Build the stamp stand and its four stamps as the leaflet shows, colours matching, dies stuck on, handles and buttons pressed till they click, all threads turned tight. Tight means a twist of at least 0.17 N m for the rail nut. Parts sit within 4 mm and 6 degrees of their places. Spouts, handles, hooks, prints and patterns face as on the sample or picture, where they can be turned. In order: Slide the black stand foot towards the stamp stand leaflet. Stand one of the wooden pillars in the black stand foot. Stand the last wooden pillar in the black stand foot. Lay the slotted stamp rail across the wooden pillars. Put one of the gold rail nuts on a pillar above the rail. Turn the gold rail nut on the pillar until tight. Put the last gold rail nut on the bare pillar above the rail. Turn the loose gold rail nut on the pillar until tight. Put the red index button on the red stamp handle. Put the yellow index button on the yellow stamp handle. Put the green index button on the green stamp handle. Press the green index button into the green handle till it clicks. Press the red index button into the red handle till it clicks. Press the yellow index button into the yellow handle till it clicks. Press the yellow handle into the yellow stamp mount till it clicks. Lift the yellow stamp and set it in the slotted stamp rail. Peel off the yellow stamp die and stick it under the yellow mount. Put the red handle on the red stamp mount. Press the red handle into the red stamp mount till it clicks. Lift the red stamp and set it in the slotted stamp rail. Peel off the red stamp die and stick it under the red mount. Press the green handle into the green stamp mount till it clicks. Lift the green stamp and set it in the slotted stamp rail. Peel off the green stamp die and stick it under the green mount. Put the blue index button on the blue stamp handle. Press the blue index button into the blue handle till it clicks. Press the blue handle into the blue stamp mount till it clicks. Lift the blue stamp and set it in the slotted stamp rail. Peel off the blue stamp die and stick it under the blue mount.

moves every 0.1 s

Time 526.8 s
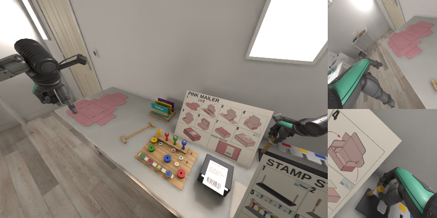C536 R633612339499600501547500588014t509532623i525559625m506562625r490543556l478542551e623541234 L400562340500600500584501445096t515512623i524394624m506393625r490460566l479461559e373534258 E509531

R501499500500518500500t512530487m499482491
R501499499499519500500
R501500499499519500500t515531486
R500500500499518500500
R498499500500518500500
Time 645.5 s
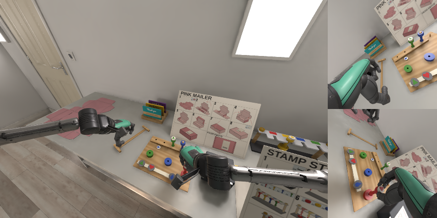C536 R520619311505599510468493594014t514530624i524558625m506561624r490543556l478542551e608556261 L453605334500600500463500407028t516483606i516423608m507457574r490460566l479461560e375541264 E509531

R502511500t503520494i498490496m500490496
R502511500t503521493i498489496m500490496
R502511500
hold
hold
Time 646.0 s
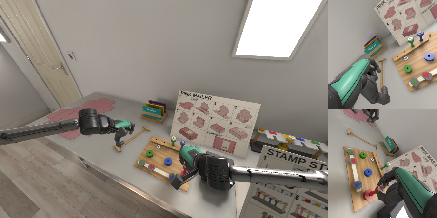C536 R520619311505599510468492594013t513532623i524559625m506562625r490543556l478542551e608557262 L453606334500600500463500407028t516483606i516423608m507457574r490460566l479461560e375541264 E509531

hold
hold
hold
hold
R502507499
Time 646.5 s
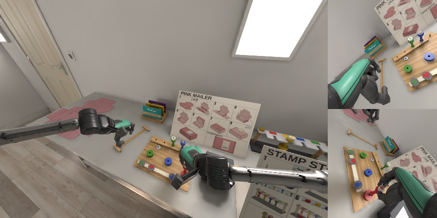C536 R520619311505599510468492594013t513532623i524559625m506562625r490543556l478542551e608557261 L453605334500600500463500407028t516483606i516423608m507457574r490460566l479461560e375541264 E509531

R502502499
R502498500
R501496500499500500500
R501495500t503517495i498490497m500490496
Rt502513497i498492498m500492497
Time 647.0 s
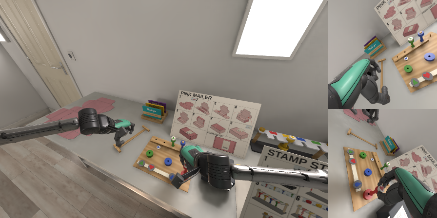C536 R521618310505600508468494595013t513532624i524559625m506562626r490543556l478542551e608556261 L453605334500600500463500407028t516483606i516423608m507457574r490460566l479461560e375541263 E509532

Rt502514496
Ri498492497
hold
hold
R499502498501501501500
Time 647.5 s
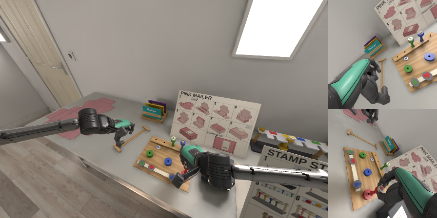C536 R521617310505600508468494595013t513532624i524558626m506562626r490543556l478542551e608556261 L453605334500600500463500407028t516483606i516423608m507457574r490460566l479461560e375541263 E509531

R498503496501501502500
R499505497501500502500
R500506500
R500507501
R500508500t503515495
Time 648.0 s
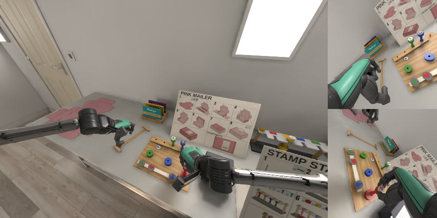C536 R520619310503599510469491595013t512532624i524558625m506562626r490543556l478542551e608557260 L453605334500600500463500407028t516483606i516423608m507457574r490460566l479461560e375541264 E509531

Rt504517495i498491497m500491496
Rt504519493i498490496m500489495
Rt504520493i498489496
hold
hold
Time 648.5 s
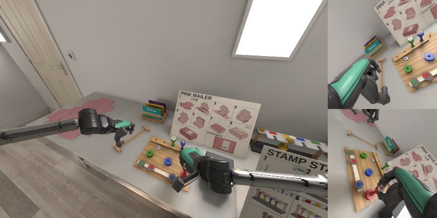C536 R520620310503599510469491595013t512532623i524558625m507562626r490543556l478542551e608558260 L453605334500600500463500407028t516483606i516423608m507457574r490460566l479461560e375541264 E509531

R500502500
R499500500
hold
hold
hold
Rt504515495i498492497m499491496
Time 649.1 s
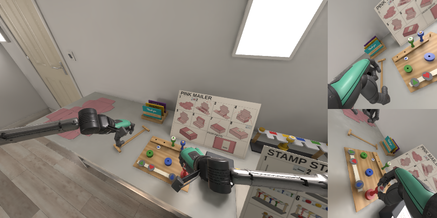C536 R520620310503599510469492595013t512532623i524558625m506562626r490543556l478542551e608558260 L453605334500600500463500407028t516483606i516423608m507457574r490460566l479461560e375541263 E509531

Rt501505499i499497499m500497499
Rt500499500i500501500m500501500
Rt500499500i500501500m500502500
Rt500498500i500502500m500502500
Rt500498500i500502500m500502500
Rt501494500i500507500m500505500r500499501l500499501
Rt503489500i499513499m500508499r500499502l500500503
Rt503492501i499510500r500498506l500499503
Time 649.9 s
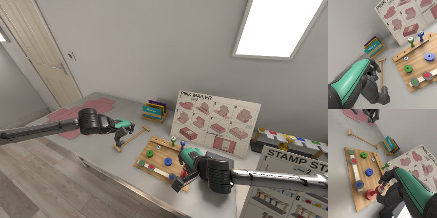C536 R520620310503599510469492595033t514522624i524570625m506571625r490542558l478541553e608558260 L453605334500600500463500407028t516483606i516423608m507457574r490460566l479461560e375541263 E509531

Rt502497501r500499504l501498506
Ri500501500m500501500r500497504
Rr500498503l500500503
Rr500499503l500500502
hold
hold
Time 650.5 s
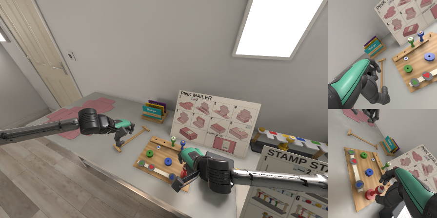C536 R520620310503599510469492595036t515521625i524572625m506573625r490539564l478539559e608558260 L453605334500600500463500407028t516483606i516423608m507457574r490460566l479461560e375541263 E509531

R502499501r500501501
R504499501e503495499
Rr500501501
hold
hold
Rt500506500i500496500m500495500
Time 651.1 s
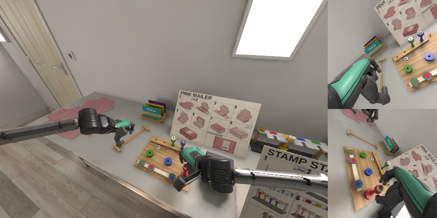C536 R521620310503599510469492595036t515521625i524572625m506573625r490540566l478539559e609557259 L453605334500600500463500407028t516483606i516423608m507457574r490460566l479461560e375541263 E509531

hold
Rt500506500i500496500m500495500
Rt500505500i500496500m500495500
Rt500505500i500496500m500495500
Rt500505500i500496500m500495500
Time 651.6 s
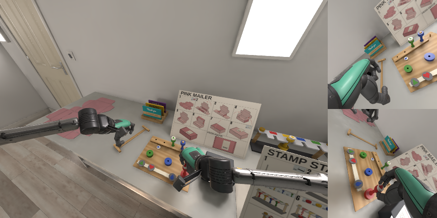C536 R521620310503599510469492595019t515530625i524566625m506564625r490540566l478539559e609557260 L453605334500600500463500407028t516483606i516423608m507457574r490460566l479461560e375541263 E509531

Rt500505500i500496500m500495500
Rt500500499i500501500m500495500
Rt501506498i499499499m500498499
Rt501515495i499495498m500496497r500500498l501500498
Rt502518495i499493499m500494497r500500497
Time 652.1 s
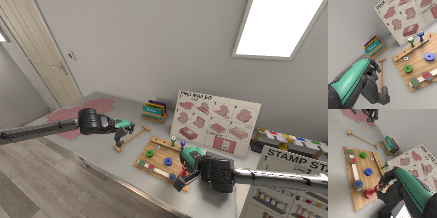C536 R521620310503599510469492595015t515533624i524565625m507562625r490540564l479539558e609557260 L453605334500600500463500407028t516483606i516423608m507457574r490460566l479461560e375541263 E509531

Rt501515496i499493499m499492497l501500497
Ri499492498m499491496r500500497
Rr500500497l500500498
R501500500t502514495l500500498
Rt502515495m500491496r500500497l500501498
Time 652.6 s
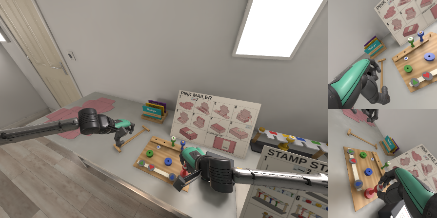C536 R521620310503599510469492595014t515534624i524564625m506562626r491540560l479539555e609556259 L453605334500600500463500407028t516483606i516423608m507457574r490460566l479461560e375541263 E509531

Ri499492498l500501498
Rt502516495r499501497l500501498
Ri498491497m499490495l500501498
Rt502516494
Rt502517494r500501499l500501499
Rl500501499
